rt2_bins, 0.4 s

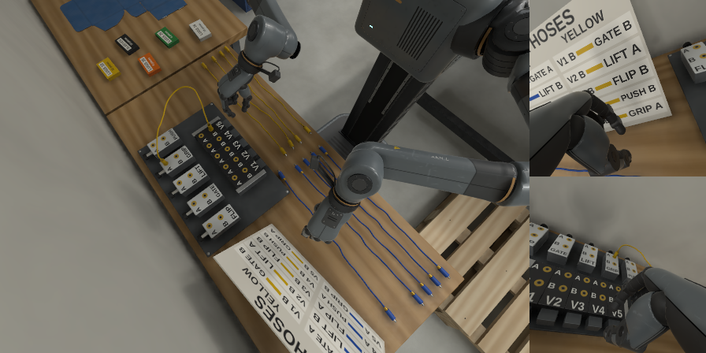R 546 -169 141, 5 10 -99, 93 -37 1, 10, tips 17 28 124, 25 65 125, 6 43 75, -13 40 67. L 592 223 114, -6 -12 -99, -90 -42 10, 11, tips 17 -27 123, 25 -65 125, 6 -44 75, -13 -40 67. Base. Camera 729 240 754, -18 -29 -94, -78 62 -5

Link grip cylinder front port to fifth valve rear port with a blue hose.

0 125 179 113 92 134 130 228 128 128 128 128 128 128 128 128 128 128 128 128 124 200 115 180 126 110 226 128 128 128 128 128 128 128 128 128 128 128 128 128 128 128
